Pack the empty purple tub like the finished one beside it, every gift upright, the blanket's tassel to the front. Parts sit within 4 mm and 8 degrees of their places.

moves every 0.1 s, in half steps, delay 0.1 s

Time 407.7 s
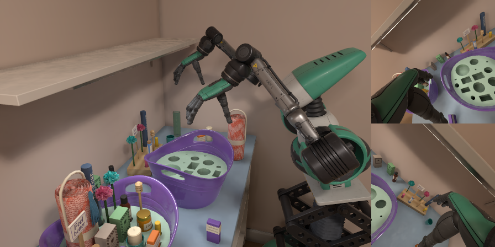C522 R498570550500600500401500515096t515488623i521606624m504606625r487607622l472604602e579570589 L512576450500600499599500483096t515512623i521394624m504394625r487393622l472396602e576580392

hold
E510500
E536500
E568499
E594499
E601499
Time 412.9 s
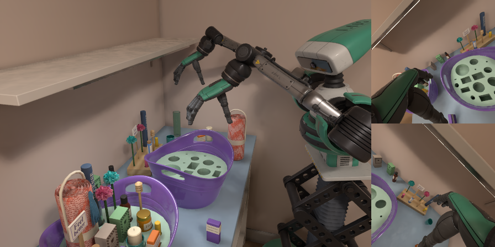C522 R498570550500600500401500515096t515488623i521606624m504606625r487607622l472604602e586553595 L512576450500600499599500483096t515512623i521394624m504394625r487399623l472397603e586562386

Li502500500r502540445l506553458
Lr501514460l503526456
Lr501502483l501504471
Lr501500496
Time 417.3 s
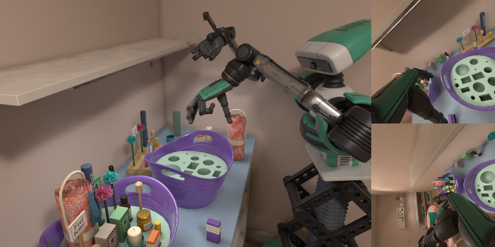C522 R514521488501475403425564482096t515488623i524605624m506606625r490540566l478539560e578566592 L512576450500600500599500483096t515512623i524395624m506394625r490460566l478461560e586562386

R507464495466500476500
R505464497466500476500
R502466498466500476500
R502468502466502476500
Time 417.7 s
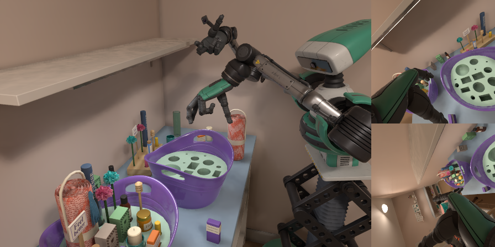C522 R515513487495453412436569467096t515488623i524605624m506606625r490540566l478539560e578567592 L512576450500600499599500483096t515512623i524395624m506394625r490460566l478461560e586562386

R501470504469500475500
R501470504469500475500
R499472504469500475500
R499474506469500475500
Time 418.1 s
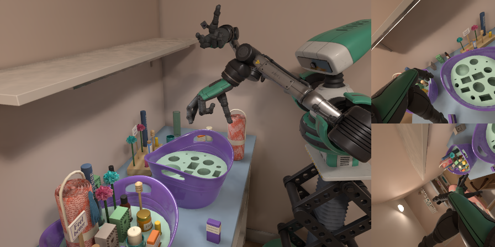C522 R514506488484436424449571451096t515488623i524605624m506606625r490540566l478539560e578566592 L512576450500600499599500483096t515512623i524395624m506394625r490460566l478461560e586562386

R496474509469498473500
R496476509469498473500e514478509
R496480509469500473500e515470507
R496480509469500473500e520466511
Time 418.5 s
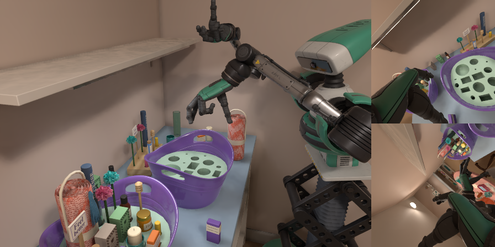C522 R513501491472426439462567436096t515488623i524605624m506606625r490540566l478539560e580564593 L512576450500600500599500484096t515512623i524395624m506394625r490460566l478461560e586562386

R495482511469498473500
R493484513469498473500
R492490510469500473500
R493490513469500473500
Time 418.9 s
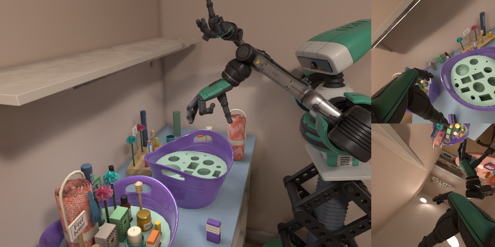C522 R511498494457421456475558422096t515488623i524605624m506606625r490540566l478539560e584556595 L512576450500600499599500484096t515512623i524395624m506394625r490460566l478461560e586562386

R493490515469498473500
R490494516470498471500
R486498515470498471500
R488498516472500471500
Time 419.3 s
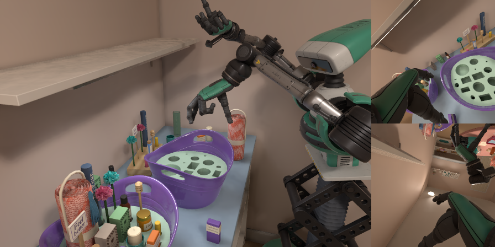C522 R509496497442423472486543411096t515488623i524605624m506606625r490540566l478539560e595540594 L512576450500600500599500484096t515512623i524395624m506394625r490460566l478461560e586562386

R489500514472500471500
R491500512472500471500
R491506512470498471500
R491508514470498471500
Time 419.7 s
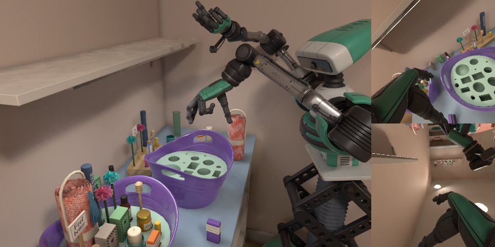C522 R505497501427433487493526404096t515488623i524605624m506606625r490540566l478539560e599534592 L512576450500600500599500483096t515512623i524395624m506394625r490460566l478461560e586562386

R488510516469500473500
R489510514471500473500
R491512512472500471500
R491514512470500471500
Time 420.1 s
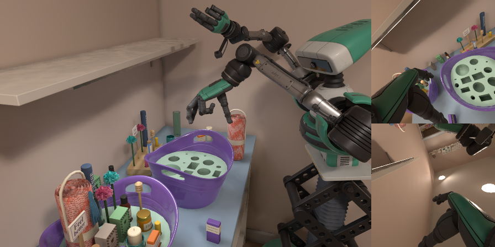C522 R503500504415447499497507400096t515488623i524605624m506606625r490540566l478539560e602532591 L512576450500600499599500483096t515512623i524395624m506394625r490460566l478461560e586562386

R491516512470502471500e517482487
R491520512471502473500e517484489
R493520513471502473500
R493522513470502471500e506494499
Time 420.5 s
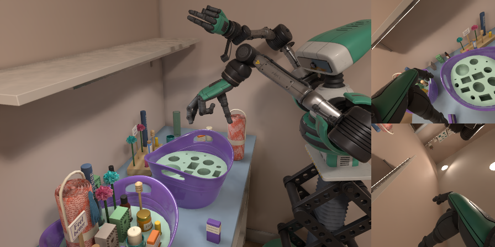C522 R500504507407465509496486401096t515488623i524605624m506606625r490540566l478539560e605529589 L512576450500600500599500483096t515512623i524395624m506394625r490460566l478461560e586562386

R495524513470502471500e502500502
R495526511472502471500e497506505
R495526511471504473500e495508505
R497526512471504473500
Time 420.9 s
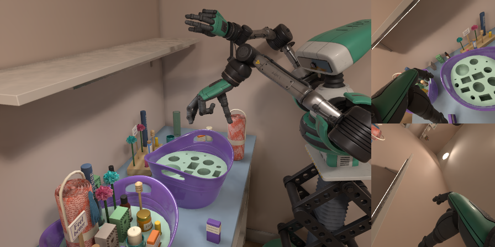C522 R499510510402488515490468406096t515488623i524605624m506606625r490540566l478539560e605528589 L512576450500600499599500483096t515512623i524395624m506394625r490460566l478461560e586562386

R499530512470506471500
R502532511470506471500e495506505
R503534507472506471500e490510506
R502536509472506471500e495506505
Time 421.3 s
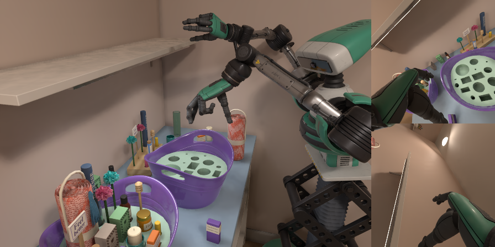C522 R499517512402511519478452415096t515488623i524605624m506606625r490540566l478539560e605529590 L512576450500600500599500483096t515512623i524395624m506394625r490460566l478461560e586562386

R502534509471508473500e502498500
R506534510471508473500
R508538508472510471500
R510540508474510472500
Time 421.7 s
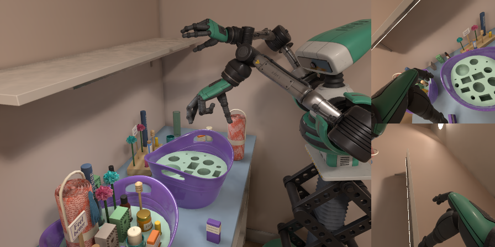C522 R500526514408534519464442428096t515488623i524605624m506606625r490540566l478539560e604530590 L512576450500600500599500483096t515512623i524395624m506394625r490460566l478461560e586562386

R513540507474512472500
R513540507474512472500
R515540507474512472500e504498499
R517542508474514472500e504498499
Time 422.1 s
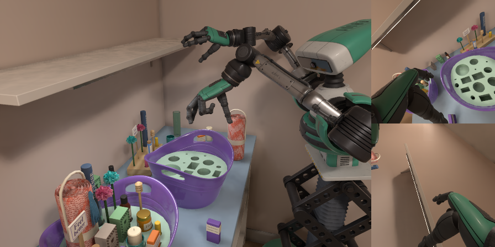C522 R503536516420557517444438445096t515488623i524605624m506606625r490540566l478539560e604530591 L512576450500600500599500484096t515512623i524395624m506394625r490460566l478461560e586562386

R521542509474516470500e502498498
R521536507478514472500
R513522505487510483500
hold
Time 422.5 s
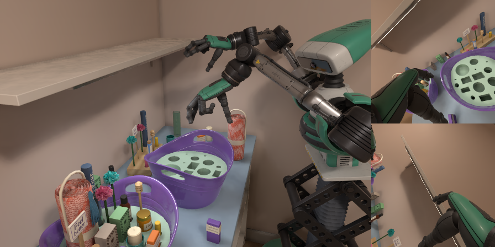C522 R507544517432572515430442459096t515488623i524605624m506606625r490540566l478539560e605530591 L512576450500600500599500483096t515512623i524395624m506394625r490460566l478461560e586562386

hold
hold
R500500500
R504504501497502497500
R511518505488508489500
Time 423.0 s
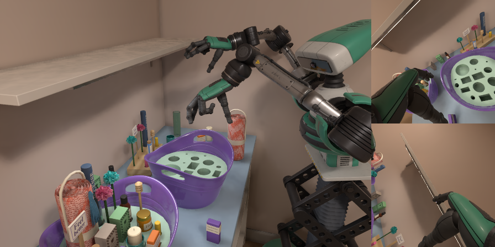C522 R507544517433573515428443460096t515488623i524605624m506606625r490540566l478539560e604530591 L512576450500600500599500483096t515512623i524395624m506394625r490460566l478461560e586562386

R521534507482514480500
R527542508479518473500
R531544509478520470500e502498498
R533542509480522471500
